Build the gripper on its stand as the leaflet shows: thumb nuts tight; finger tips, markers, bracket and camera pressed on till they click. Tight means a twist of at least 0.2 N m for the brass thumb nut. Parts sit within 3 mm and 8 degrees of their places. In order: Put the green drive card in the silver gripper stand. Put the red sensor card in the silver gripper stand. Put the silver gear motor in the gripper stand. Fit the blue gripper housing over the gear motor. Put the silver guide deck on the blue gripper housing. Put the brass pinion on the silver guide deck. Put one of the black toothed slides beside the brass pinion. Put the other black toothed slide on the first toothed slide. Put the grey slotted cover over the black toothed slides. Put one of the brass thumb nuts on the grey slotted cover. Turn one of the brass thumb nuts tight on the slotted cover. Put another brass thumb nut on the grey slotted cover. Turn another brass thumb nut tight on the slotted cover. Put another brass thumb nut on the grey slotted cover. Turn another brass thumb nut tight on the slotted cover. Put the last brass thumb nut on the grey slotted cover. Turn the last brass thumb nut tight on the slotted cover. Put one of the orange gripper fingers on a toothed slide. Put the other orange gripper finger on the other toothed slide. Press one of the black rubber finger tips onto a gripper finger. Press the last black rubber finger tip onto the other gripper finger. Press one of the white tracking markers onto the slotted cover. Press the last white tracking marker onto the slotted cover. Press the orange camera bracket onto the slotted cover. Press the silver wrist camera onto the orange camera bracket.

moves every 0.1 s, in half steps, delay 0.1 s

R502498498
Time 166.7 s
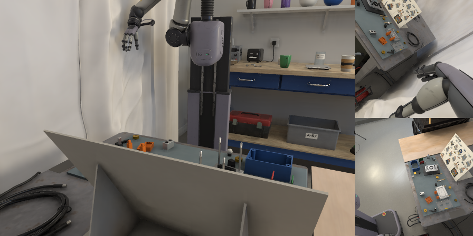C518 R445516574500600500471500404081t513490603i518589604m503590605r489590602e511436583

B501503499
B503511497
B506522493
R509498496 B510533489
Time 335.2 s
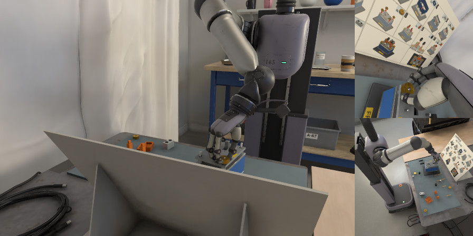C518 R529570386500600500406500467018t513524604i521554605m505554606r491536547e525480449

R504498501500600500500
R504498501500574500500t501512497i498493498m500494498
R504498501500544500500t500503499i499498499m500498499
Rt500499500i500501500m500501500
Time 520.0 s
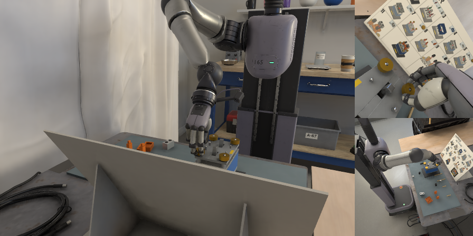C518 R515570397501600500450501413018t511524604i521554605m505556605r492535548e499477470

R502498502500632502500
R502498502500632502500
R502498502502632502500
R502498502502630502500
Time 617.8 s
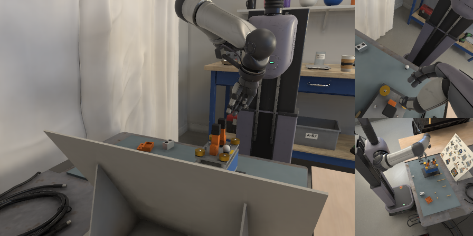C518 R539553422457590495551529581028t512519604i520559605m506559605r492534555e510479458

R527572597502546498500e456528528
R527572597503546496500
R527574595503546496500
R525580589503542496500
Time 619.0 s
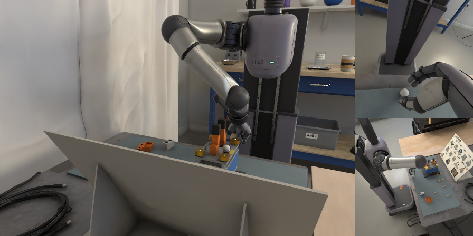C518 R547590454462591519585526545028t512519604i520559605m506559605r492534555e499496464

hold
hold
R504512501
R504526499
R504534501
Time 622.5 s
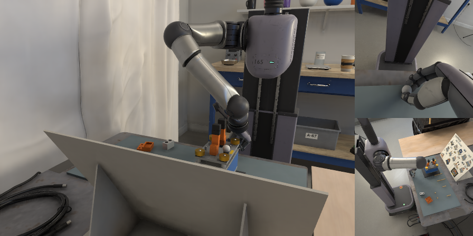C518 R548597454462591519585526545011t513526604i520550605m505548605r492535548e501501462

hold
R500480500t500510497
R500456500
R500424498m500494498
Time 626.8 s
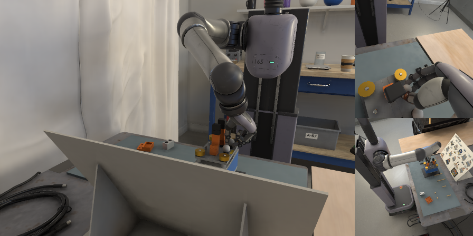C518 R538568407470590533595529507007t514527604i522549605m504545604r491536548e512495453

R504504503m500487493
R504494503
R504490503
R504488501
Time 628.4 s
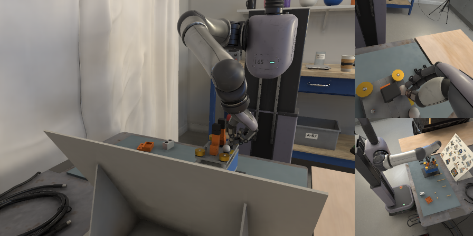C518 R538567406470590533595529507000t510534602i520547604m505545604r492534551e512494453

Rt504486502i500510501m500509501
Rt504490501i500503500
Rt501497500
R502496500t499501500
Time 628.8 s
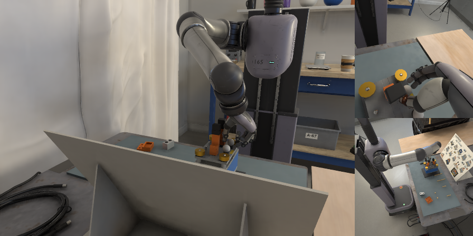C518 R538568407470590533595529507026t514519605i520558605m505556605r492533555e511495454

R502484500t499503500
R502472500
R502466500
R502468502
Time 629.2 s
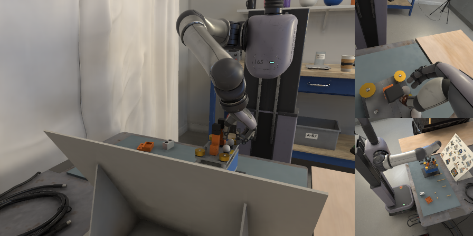C518 R538565407470590533595529507023t513521605i520557605m505556605r492533555e511493454

R502478502
hold
hold
hold
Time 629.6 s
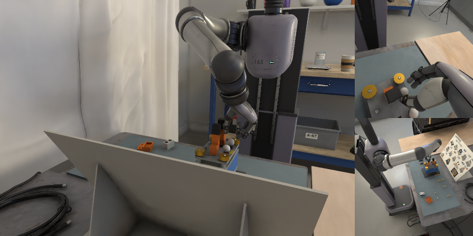C518 R538562407470590533595529507023t513521605i520557605m505556605r492533555e510491455

R502480500t500496500i500504500m500505500
R502456500t500491500i500509500m500510500
R502424502t500491500
R496406507498500500500
R481406521496502497500
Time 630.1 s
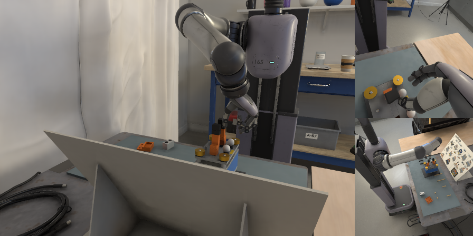C518 R538556407470590533595529507037t513515605i520564605m505564605r492533555e510488456

R464424537495502495500
R442468555491504492500
R426510571489506492500
R418544579487506491500
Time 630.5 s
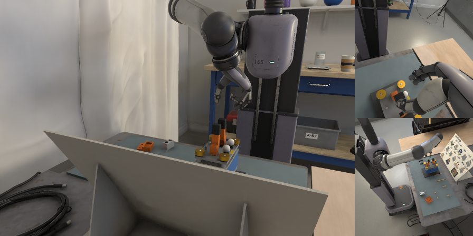C518 R532543412473591530596527505041t513512605i520566605m505566605r492533555e503480464

R418562583488506489500e420532600
R418570581486506489500
R418572581486506489500
R418570581486506491500
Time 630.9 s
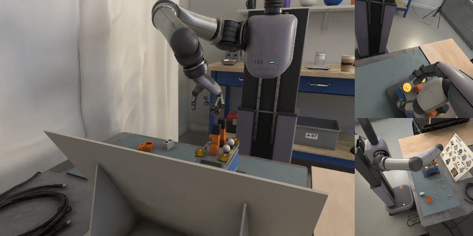C518 R517552426480595524598521499041t513512605i520566605m505566605r492533555e489484481

R418570581487506491500
R418570581487506491500
R416572581488506489500
R418572583488508489500
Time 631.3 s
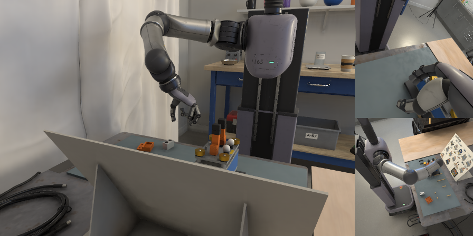C518 R503565440487598516599514494041t513512605i520566605m505566605r492533555e481491499

R416572583487508491500
R416572583487506491500
R418570579486506491500
R423566576487506491500
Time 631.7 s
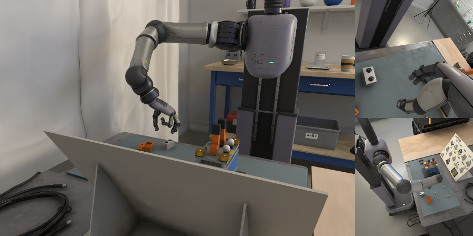C518 R488578454494599509599507489041t513512605i520566605m505566605r492533555e480498513

R429560569489506494500
R444548556491504494500
R459534539493502496500
R480518520
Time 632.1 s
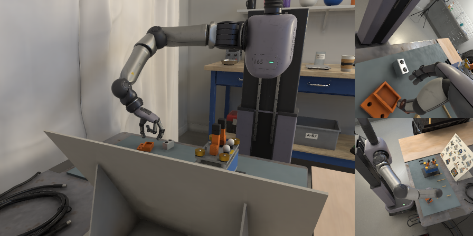C518 R475589467499600502599501485041t513512605i520566605m505566605r492533555e480503519

R492506509
hold
hold
hold
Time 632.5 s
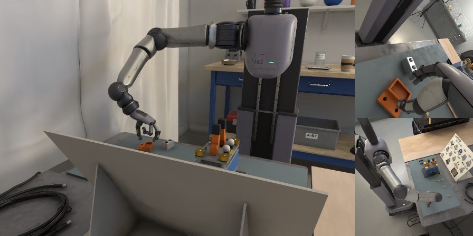C518 R472592469500600500599500485041t513512605i520566605m505566605r492533555e480504520

R502512498500502500500
R502524498
R502532498
R502530500
R502520500
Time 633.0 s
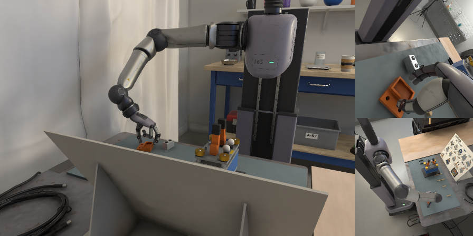C518 R472595469500600500599500484041t513512605i520566605m505566605r492533555e480505518

hold
hold
Rt500505500i500496500m500496500
Rt500506500i500495500m500495500
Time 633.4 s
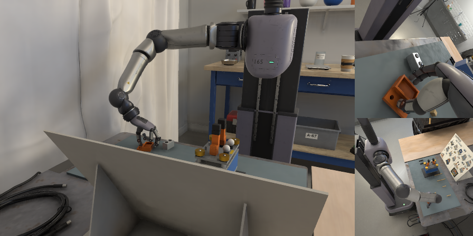C518 R472598469500600500599500484042t513512605i520566605m505566605r492533555e480506516

Ri500495500
Rt500505500i500495500m500495500
Rt500505500i499500500m500501500
Rt500505500m500501500
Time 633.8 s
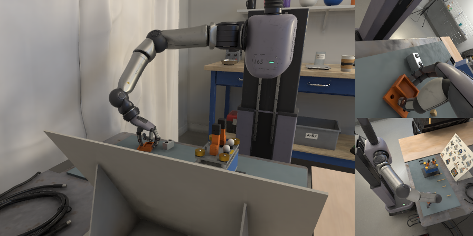C518 R472598469500600500599500484034t513516605i520562605m505562605r492533555e480506516

Rt500506500i500501500
Rt500506500
Rt500506500
Rt500502500i500498500m500499500
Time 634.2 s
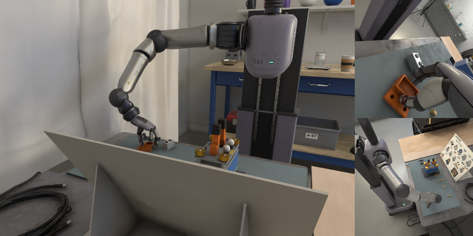C518 R472598469500600500599500484031t513520605i520563606m505563605r492533555e480506516

Rt501510497i499494499m500495499r500500499
Rt502518494i499489498m500490497r500500498
Rt502523492i499487497m499488496
Rr500500497
Ri498487497
Rm500489497r500500498
Rr500500498
hold
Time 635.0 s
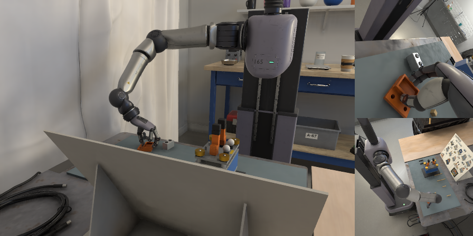C518 R472598469500600500599500484027t513522604i519561605m505562605r492534551e480506516

R502496498r500500498
R503482496500496500500
R508466489500486500500i499488497r500501498
R525454468500458500500
R543450448500426500500
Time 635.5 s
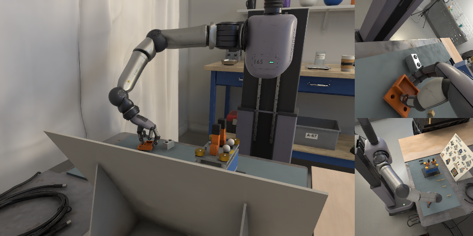C518 R473595469500600500599500487027t513522604i519561605m505562605r492534549e480505517

R556450428502400500500
R562450419502388500500r500501499
R562452417502384500500
R564452417500382500500
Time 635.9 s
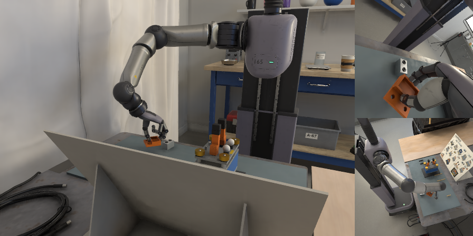C518 R481587458500600500592500539027t513522604i520561605m505562605r492535548e480501503

R564452419500382500500e534482393
R566450418500382500500
R566452418500382500500
R566452418500382500500
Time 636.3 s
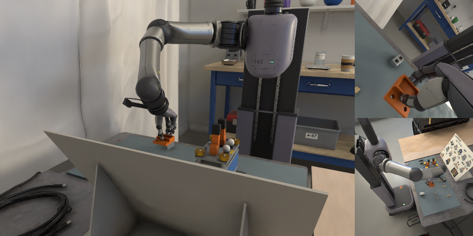C518 R492579443500600500543500590027t513522604i520561605m505562605r492535547e486498483

R564452419500382500500
R564450419500382500500
R565450420500382500500
R565452420500384500500
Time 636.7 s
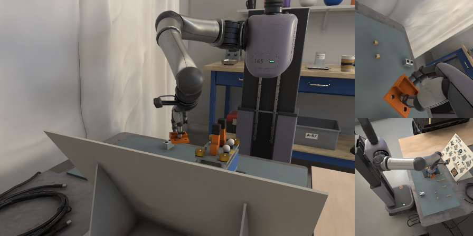C518 R502570428501600500472500596027t513522604i520561605m505562605r492535547e495492469

R561460423500392500500
R552470433500404500500
R538492455500434500500
R521510476500464500500
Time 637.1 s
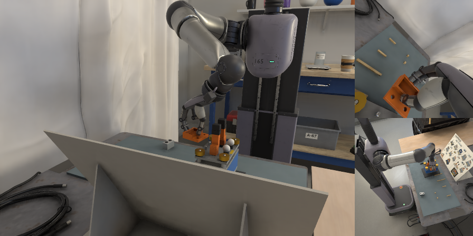C518 R513563415500600501419500558027t513522604i520561605m505562605r492535547e504486461

R510516492500486500500
hold
hold
R502500502
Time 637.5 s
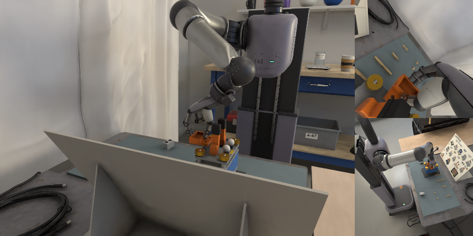C518 R515565411500600501410500544027t513522604i520561605m505562605r492535547e506486459

hold
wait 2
R502504502498500502500
R503510505
R503516505
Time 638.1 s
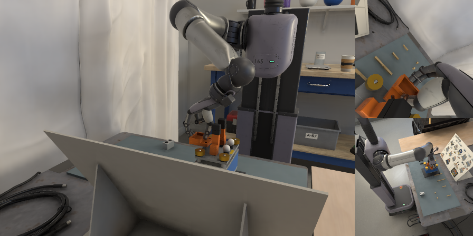C518 R515566412500600500410500544027t513522604i520561605m505562605r492535547e506486459

R501516504
R502512502
hold
hold
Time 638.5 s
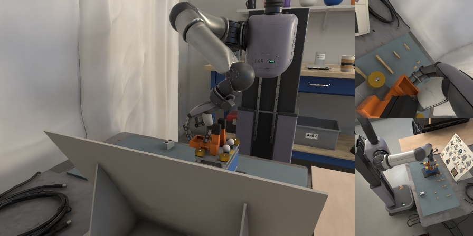C518 R515569412500600500410500544027t513522604i520561605m505561605r492535547e506487459

hold
hold
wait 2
R502504500
R502512500
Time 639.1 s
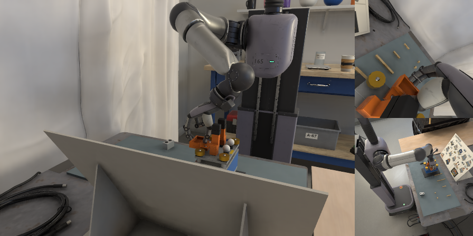C518 R515569412500600500410500544027t513522604i520561605m505561605r492535547e506488459

R502518500
R502524500500500500500
hold
R500520500
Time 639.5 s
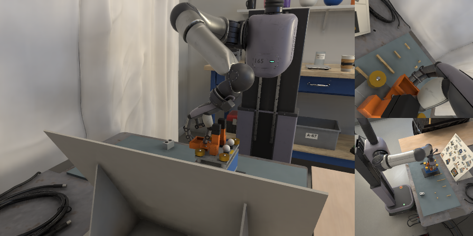C518 R516569412500600498410501544027t512523604i520562605m505562605r492535547e506488459

R500510502
R500500502
R500494502
R500490500
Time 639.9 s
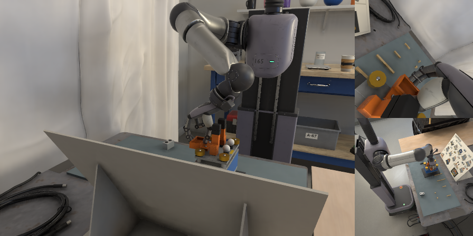C518 R516569412500600499410501544027t513522604i520561605m505561605r492535547e506488459

hold
Rt502523492i499489498r500501500
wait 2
R502496502
R502500502t502518495i499492498m500493498
Rt501506499i500497500m500497500
R502500502t500499500i500501500m500501500
Rt500498500i500502500m500502500
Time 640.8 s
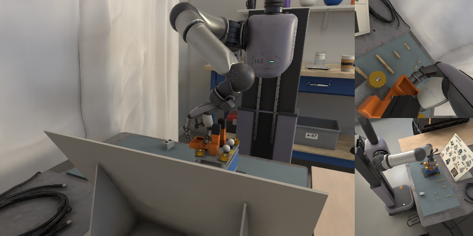C518 R515569412500600499410500544028t512521605i520561606m505562605r492536547e506488459

R502500500t500497500i500504500m500504500
Rt500497500i500505500m500505500
Rt500492500i500504500r500498503
Rt500492500i500501500m500501500r500499504
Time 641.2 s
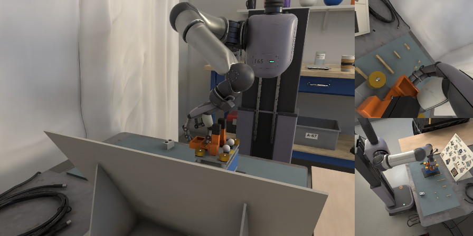C518 R515569412500600499410500544035t512518605i520566606m505566605r492536547e506488459

Rt500492500m500499500r500499504
Rr500499505
R502498500r500499504
R502488500t501499500r500499504
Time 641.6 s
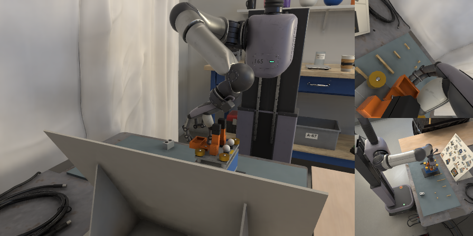C518 R515569412500600499410500544043t512510605i520566606m505566605r492534553e506488459

R502476502
R502468502t500502500
R502470502t500503500
R502480500
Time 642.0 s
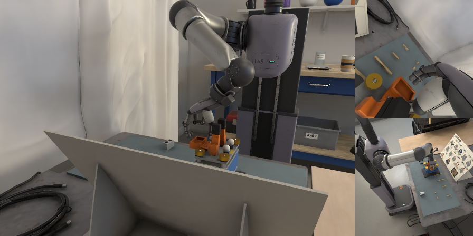C518 R515565412500600499410500544043t513510605i520566606m505566605r492534556e505486459

R502490500
hold
hold
R502484502500502500500t500496500i500504500m500504500
R501470506500506500500t500494500i500507500m500507500
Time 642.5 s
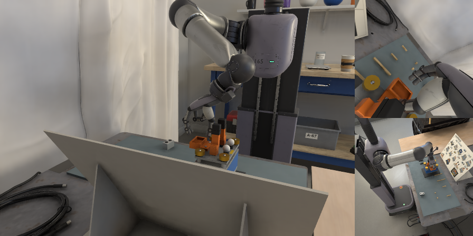C518 R515564412500600499410500544041t513512605i520566606m505566605r492534556e505485460

R494464519500516500500t500494500
R489472534500528500500
R477500561500550500500
R469528581500568500500
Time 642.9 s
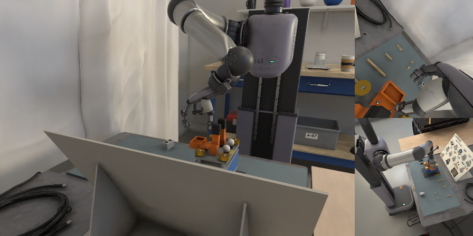C518 R514559415500600499414500552053t513507605i520573606m505572605r492534556e504482462

R462548596500580500500
R461558602502584500500
R460560604502586500500e444542562
R460560604502586500500
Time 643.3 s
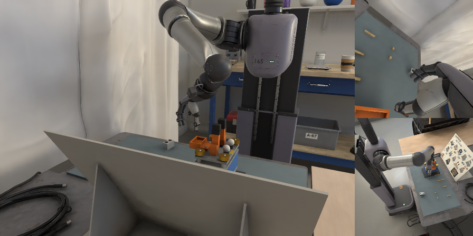C518 R508566430500600499445501584054t513506605i520573606m505573605r492534556e496486470

R460560604500586500500
R461560602500586500500
R463560603500586500500
R463558601502586500500
